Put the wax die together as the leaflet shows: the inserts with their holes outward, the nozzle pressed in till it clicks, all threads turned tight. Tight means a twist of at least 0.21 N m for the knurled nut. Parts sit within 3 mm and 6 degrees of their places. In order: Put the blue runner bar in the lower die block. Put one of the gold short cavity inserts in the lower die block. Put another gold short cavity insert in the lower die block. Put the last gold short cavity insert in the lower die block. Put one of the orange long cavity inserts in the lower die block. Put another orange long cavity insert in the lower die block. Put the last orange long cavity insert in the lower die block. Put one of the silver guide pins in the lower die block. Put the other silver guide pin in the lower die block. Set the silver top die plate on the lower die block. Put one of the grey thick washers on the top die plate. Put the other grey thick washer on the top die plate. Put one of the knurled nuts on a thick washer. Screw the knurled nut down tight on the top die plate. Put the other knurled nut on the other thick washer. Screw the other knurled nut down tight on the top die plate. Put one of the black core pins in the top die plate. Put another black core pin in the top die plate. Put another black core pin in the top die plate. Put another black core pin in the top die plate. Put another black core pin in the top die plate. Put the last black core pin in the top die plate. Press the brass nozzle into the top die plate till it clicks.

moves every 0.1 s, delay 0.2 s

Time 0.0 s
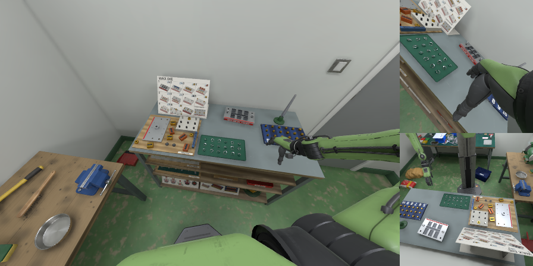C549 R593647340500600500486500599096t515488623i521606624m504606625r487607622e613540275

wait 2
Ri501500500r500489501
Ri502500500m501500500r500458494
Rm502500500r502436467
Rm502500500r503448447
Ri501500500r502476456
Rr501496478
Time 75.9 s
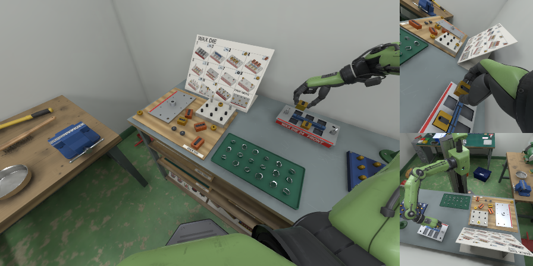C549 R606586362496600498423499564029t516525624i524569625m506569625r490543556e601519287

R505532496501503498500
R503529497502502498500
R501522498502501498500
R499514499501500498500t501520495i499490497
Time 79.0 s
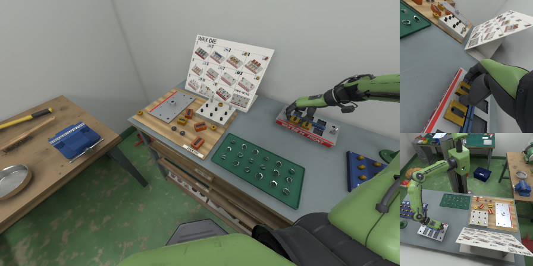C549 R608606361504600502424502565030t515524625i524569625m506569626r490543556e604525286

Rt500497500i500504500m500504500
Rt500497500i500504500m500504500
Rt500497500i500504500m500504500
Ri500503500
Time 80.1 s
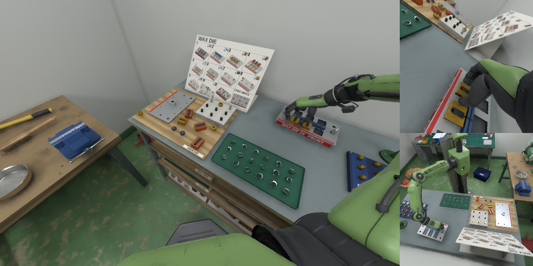C549 R608606360504600502424502565041t515519624i523575625m506574625r490543556e604525286

Rt500497500i501500500
R500494500499500501500
R500485501499498502500
R498476500500495502500i500499500
R494471499500491502500t501500500i500498500r500499504
R488472496500486501500t500502500r500498506
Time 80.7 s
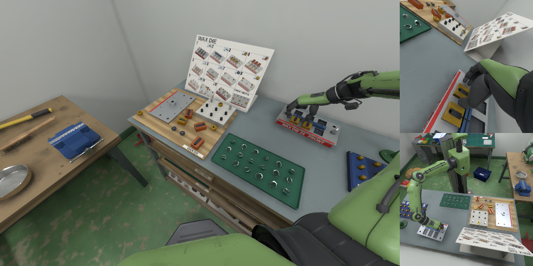C549 R608601361502600501422501563043t515517624i524575625m506574625r490543556e603524287

R484478495500483500500i500499500r500497507
R480486493500481500500t500502500r500499505
R479492491500481500500i500501500r500500504
R478496490499480500500t500501500r500500503
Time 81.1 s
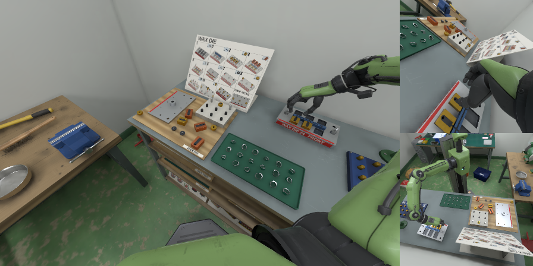C549 R602592359501600502410500544040t515518624i524573625m506574625r490540563e600520288

R477499490499481500500
R477501491499481500500
R477502490499481500500
R477501491499480499500
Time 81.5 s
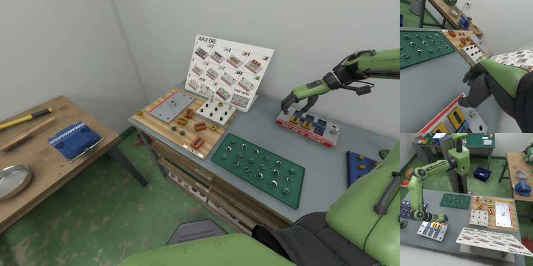C549 R593591355500600501402500518040t515519624i524574625m506574625r490540566e597517291

R477501491499481500500
R478500492499481500500
R478499492500481500500
R479499493500481500500
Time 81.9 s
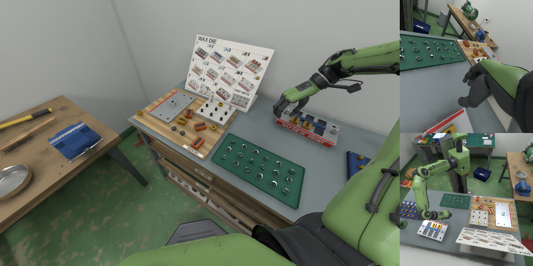C549 R584591352501600500400501490040t515519624i524574625m506574625r490540566e592514295

R479500492500482501500
R481500492499484501500
R484500493499486501500
R489500495500489501500
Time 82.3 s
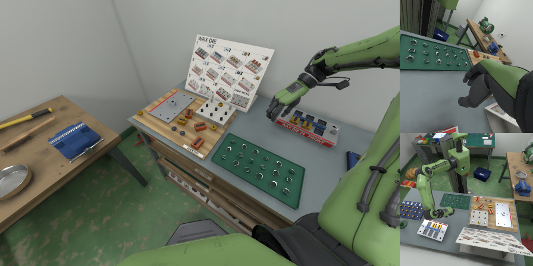C549 R575591349500600500406500466040t515519624i524574625m506574625r490540566e586511299

R492501496500493501500
R496501497500496501500
R498500499
hold
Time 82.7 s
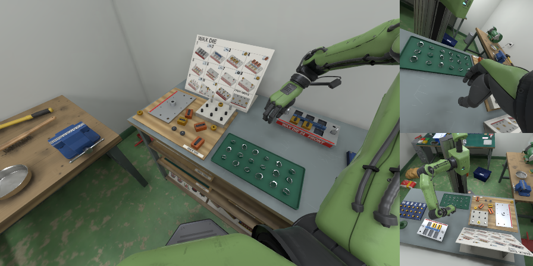C549 R572592348499600500411499455040t515519624i524574625m506574625r490540566e583511300

hold
hold
B500500504
B500500514
B500500528
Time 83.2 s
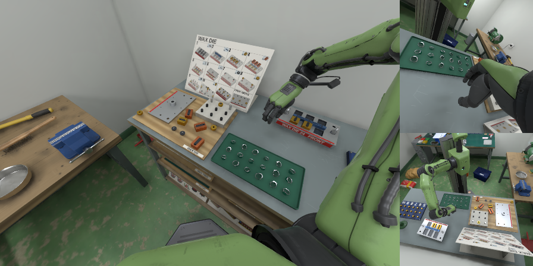C549 R571591348499600500411499454040t515519624i524574625m506574625r490540566e583510300

B500500542
R498500501 B500500553
B500500563
B500500571
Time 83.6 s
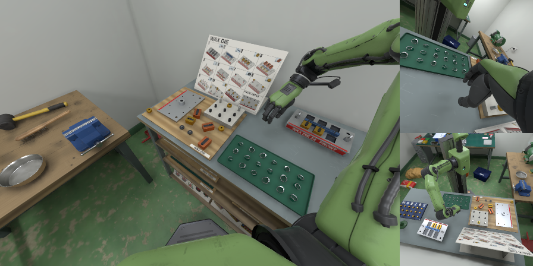C549 R571591348499600500411499455040t515519624i524574625m506574625r490540566e583510300

B500500577
R498500500 B500500580
B500500581
B500500581
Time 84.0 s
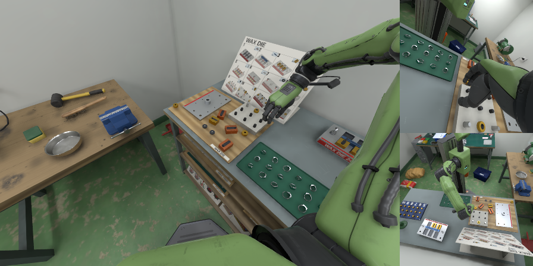C549 R571592347499600500411499455040t515519624i524574625m506574625r490540566e583510300

B500500578
R500499500500500500500 B500500572
B500500563
B500500553
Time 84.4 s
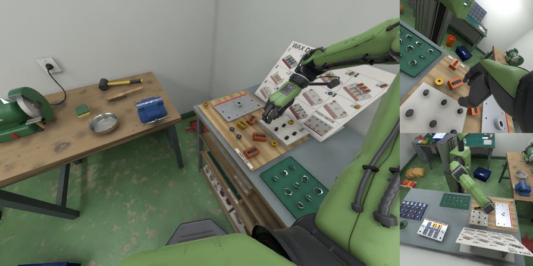C549 R571591347499600500411499454040t515519624i524574625m506574625r490540566e583510300

R501500500 B500500542
B500500530
B500500517
R501500499
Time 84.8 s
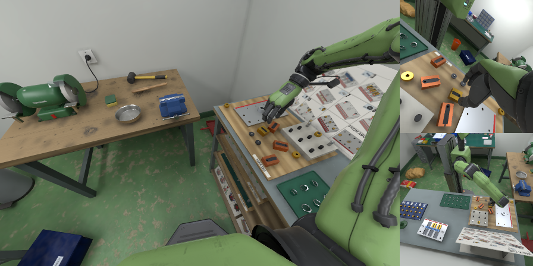C549 R571591348499600500411499454040t515519624i524574625m506574625r490540566e583510300

hold
hold
hold
hold
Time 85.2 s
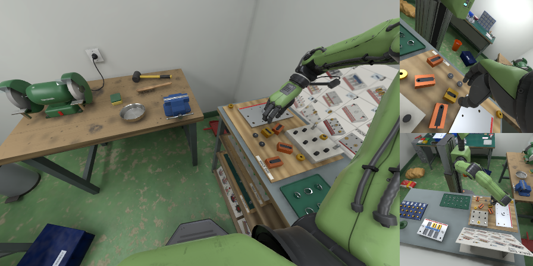C549 R571591348499600500411499455040t515519624i524574625m506574625r490540566e583510301

R499509497t500502500i500498500m500498500
R500518494499500501500t500505499m500497499
R500525493t500502500m500498500
R500526493t500506499i500498500m500497499r500500499
R499522495500500499500t500499500i500501500m500501500r500501500
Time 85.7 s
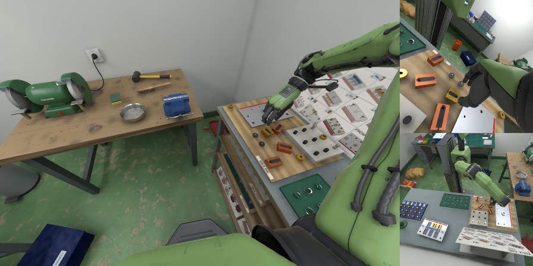C549 R571596346498600499411498454035t515522624i524573625m506572625r490540566e584513301

R499516498i500500501m500501500r500500501
R499508500t500497501r500500501
hold
hold
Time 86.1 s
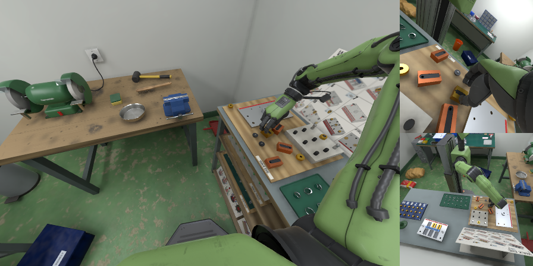C549 R571604344499600499411499454035t515522624i524573626m506572625r490540566e584515302

Ri500500499
hold
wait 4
R500505501501500499500
R499509501
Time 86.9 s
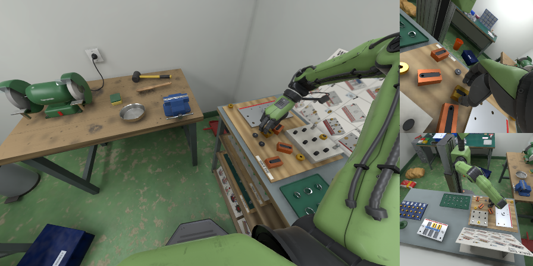C549 R571605344499600499411499454036t515521625i524572625m506572625r490540566e584515302

R498511500501499499500
R498509499501499499500
R499506499
R499503499
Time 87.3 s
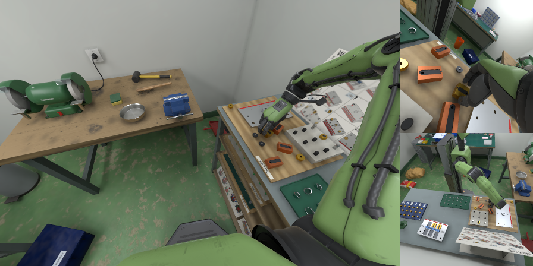C549 R571608345501600501411501454037t515520625i524572625m506572625r490540566e583516303

Rt500502499
hold
hold
R500494500t500501500
R500488500499501501500
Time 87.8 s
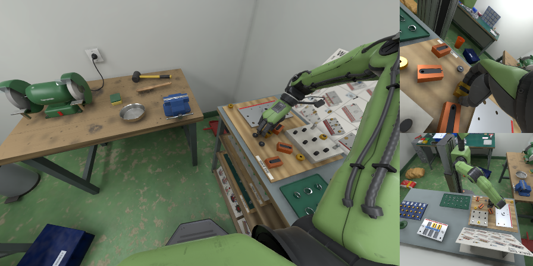C549 R571609345501600501411501454036t515521624i524572625m506572625r490540566e583517304

R500481500499501502500
R500480500499501502500
R500486500t500499500
hold
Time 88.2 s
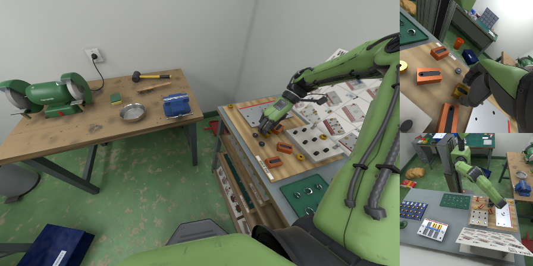C549 R571604345499600500411499454035t515522624i524572625m506572625r490540566e584514302

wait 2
R500500500
Rt500498500i500502500m500502500
R500504500
R500508500500499499500
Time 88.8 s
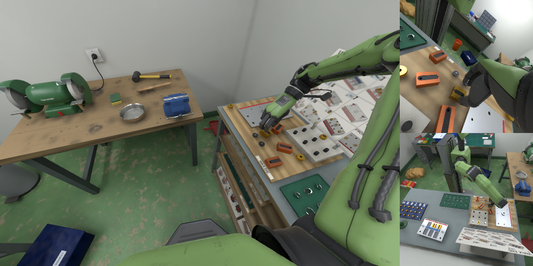C549 R571601345498600499411498455037t515521624i524572625m506573625r490540566e584514302

R499513499501499499500
R499516499501499499500
R500514499501499499500
R500510499
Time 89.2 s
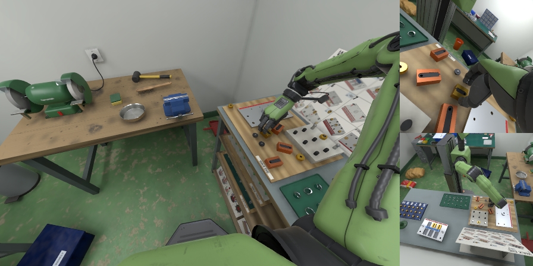C549 R571606344500600500411500454040t515519624i524574625m506574625r490540566e584516303

hold
R499502500
hold
R499500500500500500500
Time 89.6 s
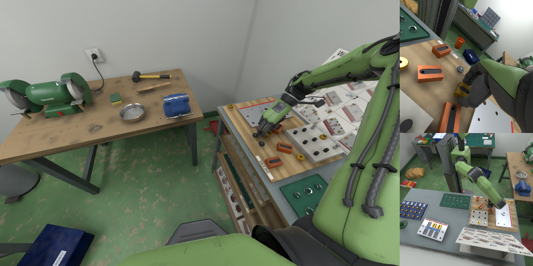C549 R571609344501600501412501453040t515519624i524574625m506574625r490540566e583517303

Rt500504500i500497500m500496500
Rt500505500i500496500
Rm500496500
Rt500499500i500496500m500496500
Ri500496500m500496500
Rm500501500
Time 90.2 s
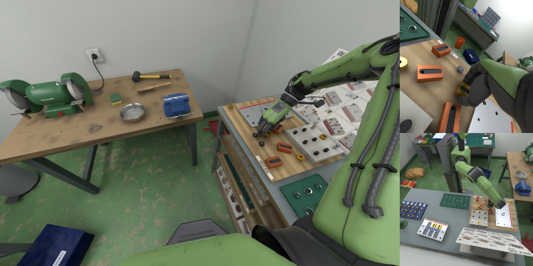C549 R570609344501600501412501453033t515523624i524571625m506570625r490540566e583517303

Rt500505500i499500500m500499500r500500499
Rt501514498i499497499m500496499r500500497
Rt502521495i499493498m500492497
R500500500i499491498m499491497r500500497
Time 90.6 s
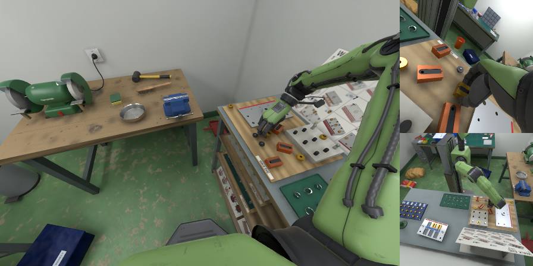C549 R570609344501600501412501453032t515522624i523568625m506569625r490540566e583517303

Rt501520495i499489498m499490497r500500497
Rt501519495
Rr500500497
Ri499490497r500501497
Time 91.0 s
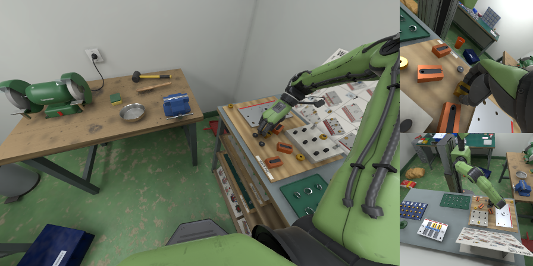C549 R571609344501600501412501453029t515524624i523568625m506568625r490540562e583517303

hold
Rr500501497
R500497500
R500493500e499493500
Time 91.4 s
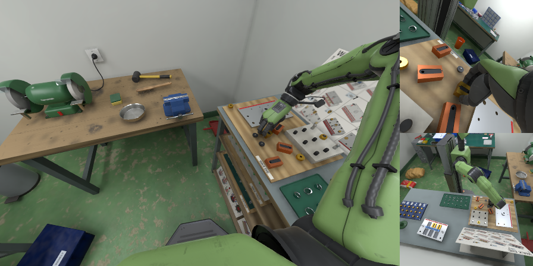C549 R571609344501600501412501453029t515524624i523568625m506568625r490541559e583517303

R500487500r500501499e499487501
R499481500e499481501
R499477500e500479500
R499472500e500476499
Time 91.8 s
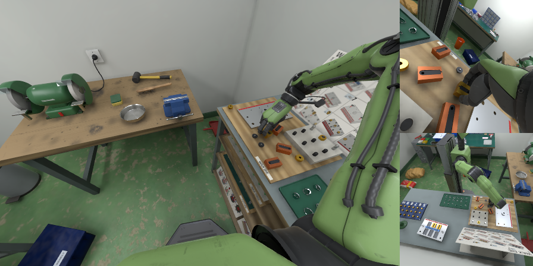C549 R571609344501600501412501453029t515524624i523568625m506568625r490542557e583516303

R500472500e500475499
R500473499e500475500
R500474499e500476500
R500474499e500476500
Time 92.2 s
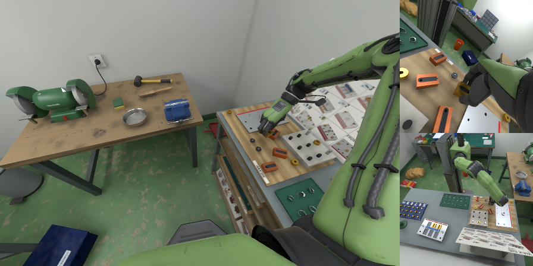C549 R570607344500600500412500453029t515524624i523568625m506568625r490542556e583515303

R500474500e499476500
R500475500e499476500
R499475499e499476500
R499476499e500476500
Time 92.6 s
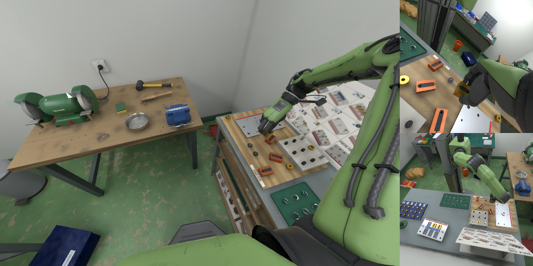C549 R571607344500600500412500453029t515524624i523568625m506568625r490542556e583515303

R500475499e500476500
R500474500e500476500
R500474500e500476500
R499475499e499476500
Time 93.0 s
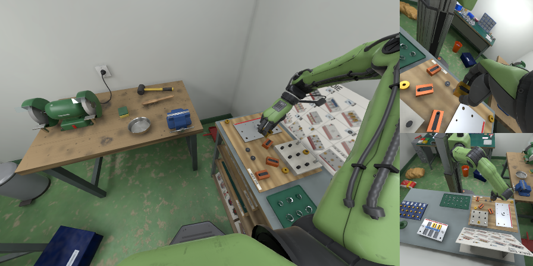C549 R571607344500600500412500453029t515524624i523568625m506568625r490542556e583515303

R499475499e500476500
R500475499e500476500
R500474500e500476500
R500475499e500476500
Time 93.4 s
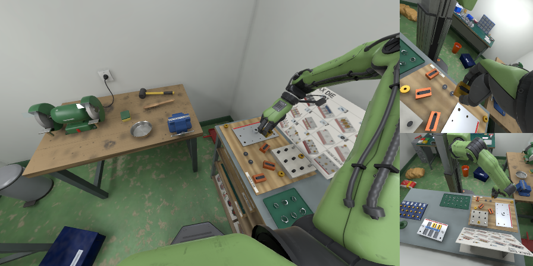C549 R570607344500600500412500453029t515524624i523568625m506568625r490542556e583515303

R500475499e499476500
R500477499e500477500
R500479500e499478501
R499484499e499481501
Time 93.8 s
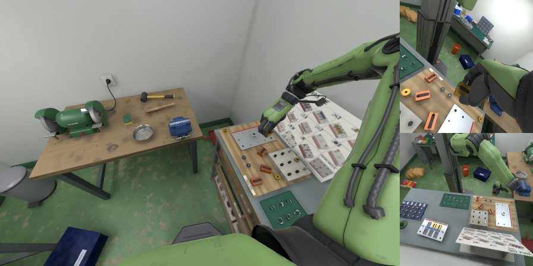C549 R571607344500600500412500453029t515524624i523568625m506568625r490542556e583515303

R499489500e499487502
R499494500
hold
hold
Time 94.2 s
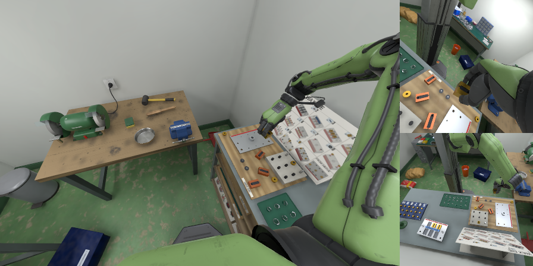C549 R571609344501600501412501453029t515524624i523568625m506568625r490542556e583517303

hold
hold
B500500495
B500500485
B500500470
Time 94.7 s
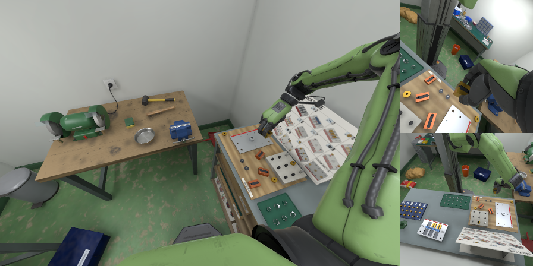C549 R570609344501600501412501453029t515524624i523568625m506568625r490542556e584516303

R502499499 B500500456
Rt500519495r500501499 B500500443
B500500434
B500500427
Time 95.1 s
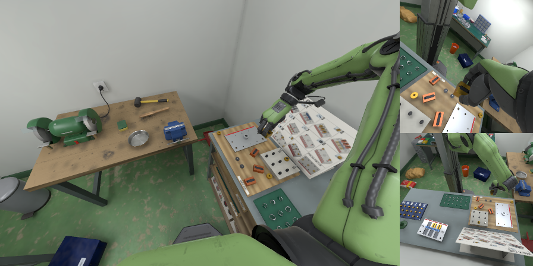C549 R571609344501600500412501453029t515524624i523568625m506568625r490542556e586517301

B500500423
B500500420
R500499499 B500500420
B500500423
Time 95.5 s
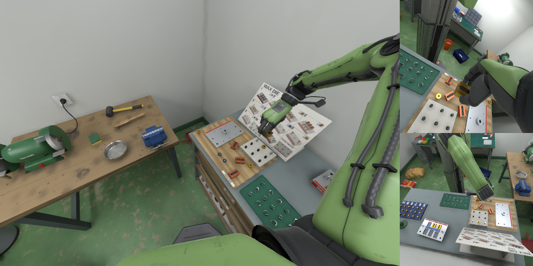C549 R571609344500600501412501453029t514524624i523568625m506568625r490543555e586517301

B500500429
B500500437
R498498500 B500500446
B500500458
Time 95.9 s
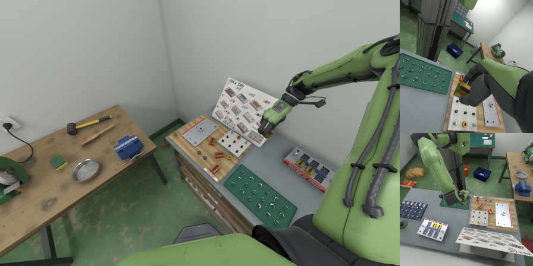C549 R571609344500600501412500453029t514524624i523568625m506568625r490543555e585517301

B500500472
R498499501 B500500486
R497499501500500499500
Rt502519495m500490496
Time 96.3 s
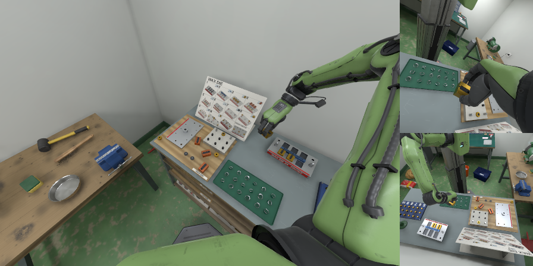C549 R571609344500600501412500453029t514524624i523568625m506568625r490543555e584517303

hold
hold
hold
R502502500501503500500
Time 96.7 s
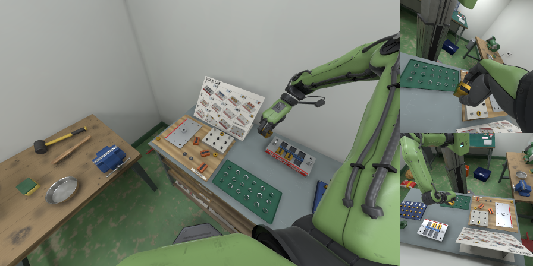C549 R571609344501600500412501453029t514524624i523568625m506568625r490543555e583516303

R504505500503507500500
R507507501504511501500
R509509502505514501500
R510511502506516501500
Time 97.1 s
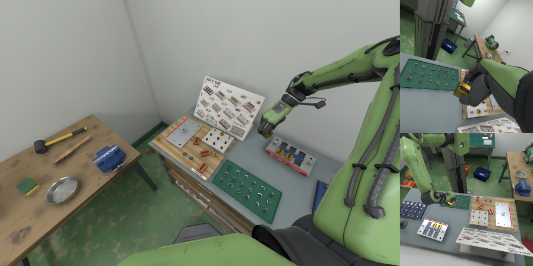C549 R572610344501600503409502459029t514524624i523568625m506568625r490543555e587517301

R510513503507518501500
R509513504507519502500
R509512504506519502500
R509511504506519502500
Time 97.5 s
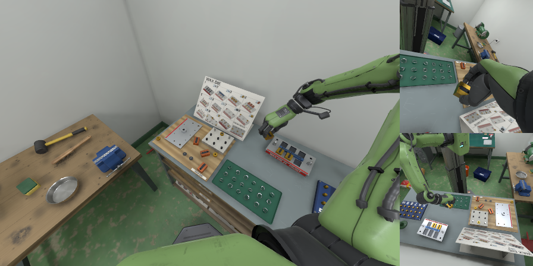C549 R576615346501599511402503482029t514524624i523568625m506568625r490543555e596520294

R508511504506519502500
R508511503505520503500
R508511503505520503500t503519495
R508511503505519503500
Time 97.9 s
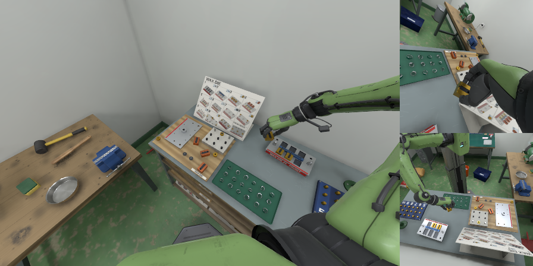C549 R579620348501598519400500509029t514524624i523568625m506568625r490543555e604525286

R507510503505519503500
R507509503504519504500
R507509502504519504500
R508509502504519504500
